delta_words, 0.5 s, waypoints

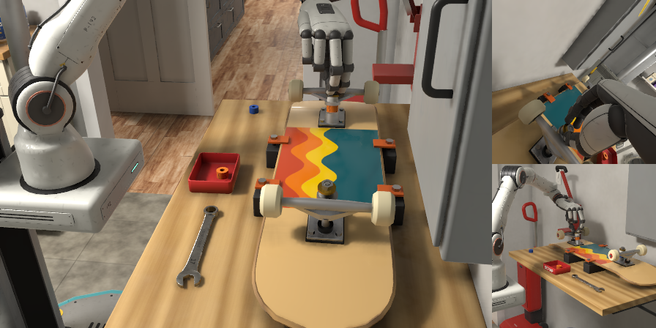R 173 432 1082, -3 97 -26, 15 -25 -96, 14, tips 21 48 177, 34 83 178, 9 84 178, -14 57 92, -30 55 83. Base. Camera 573, -2 50 87, 100 4 0

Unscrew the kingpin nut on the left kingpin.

R left 1 near 1 tipaway 1 ccw 29 tipleft 6 close 14t501507498i500496499m500497499r500500498l501501498
